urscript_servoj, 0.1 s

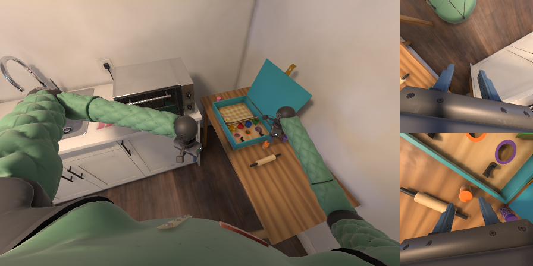R joints 21 31 -23 97 36 -103 130, 738 -324 114, 0 0 -100, 96 -27 1, 50. L joints 67 48 -95 140 62 -87 76, 441 120 263, 0 0 -100, 30 95 0, 50. Torso joints 921. Base. Camera 135 13 872, 59 11 -80, 18 -98 0
servoj([0.3651, 0.5325, -0.4079, 1.6866, 0.6252, -1.7967, 2.2649]) # right
rq_move(139) # right
servoj([1.1621, 0.8393, -1.6636, 2.4391, 1.0836, -1.5257, 1.3222]) # left
rq_move(139) # left
set_torso([0.921])
set_base([0.000, 0.000, 0.0000])

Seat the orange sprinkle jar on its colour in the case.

servoj([0.3585, 0.5327, -0.3999, 1.6885, 0.6322, -1.7975, 2.2692]) # right
set_base([0.000, 0.000, -0.0007])
